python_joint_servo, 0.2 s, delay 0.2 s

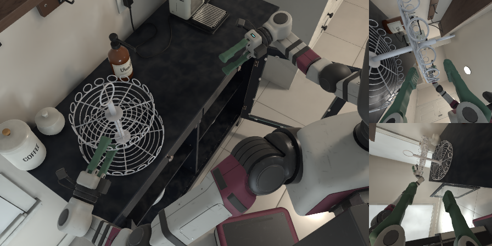R joints 60 -7 33 -101 91 -1, 468 155 1135, -36 90 -26, 10 -24 -97, 60. L joints -34 63 60 13 89 -40, 260 540 1119, 83 -53 19, -16 10 98, 58. Torso joints 859. Camera -171 401 1916, 50 -8 -86, -19 -98 -1
right.servo_j([1.042, -0.123, 0.579, -1.762, 1.583, -0.022])
right.gripper.move(0.060)
left.servo_j([-0.588, 1.098, 1.048, 0.220, 1.556, -0.700])
left.gripper.move(0.058)
torso.move(0.859)

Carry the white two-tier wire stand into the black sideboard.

right.servo_j([1.041, -0.123, 0.581, -1.761, 1.583, -0.021])
left.gripper.move(0.003)
